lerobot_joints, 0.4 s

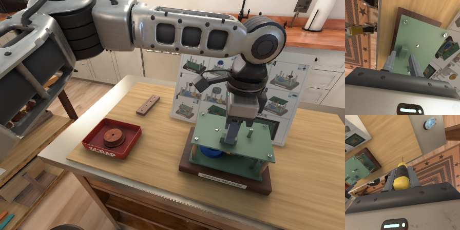R joints 127 65 -99 94 -73 113 -134, 403 -366 327, 2 -1 -100, -25 -97 0, 29. L joints 104 11 -98 90 104 -84 -9, 418 -23 174, 0 -2 -100, 100 6 0, 36. Torso joints 489. Base. Head 18 41. Camera 120 26 460, 72 24 -66, 31 -95 0
{"right_j1.pos": 126.9, "right_j2.pos": 65.3, "right_j3.pos": -98.8, "right_j4.pos": 94.3, "right_j5.pos": -73.3, "right_j6.pos": 112.8, "right_j7.pos": -134.3, "right_grip.pos": 26, "left_j1.pos": 104.3, "left_j2.pos": 10.8, "left_j3.pos": -97.9, "left_j4.pos": 90.0, "left_j5.pos": 104.4, "left_j6.pos": -83.9, "left_j7.pos": -8.8, "left_grip.pos": 33, "t1.pos": 489.0, "forward.pos": 0.0, "left.pos": 0.0, "turn_left.pos": 0.0, "pan.pos": 18.2, "tilt.pos": 41.0}

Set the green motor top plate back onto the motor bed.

{"right_j1.pos": 126.9, "right_j2.pos": 64.5, "right_j3.pos": -98.7, "right_j4.pos": 94.9, "right_j5.pos": -72.5, "right_j6.pos": 112.5, "right_j7.pos": -131.9, "right_grip.pos": 17, "left_j1.pos": 109.0, "left_j2.pos": 31.1, "left_j3.pos": -95.4, "left_j4.pos": 106.6, "left_j5.pos": 111.0, "left_j6.pos": -76.0, "left_j7.pos": 22.5, "left_grip.pos": 37, "t1.pos": 489.3, "forward.pos": 0.0, "left.pos": 0.0, "turn_left.pos": 0.0, "pan.pos": 18.2, "tilt.pos": 41.0}
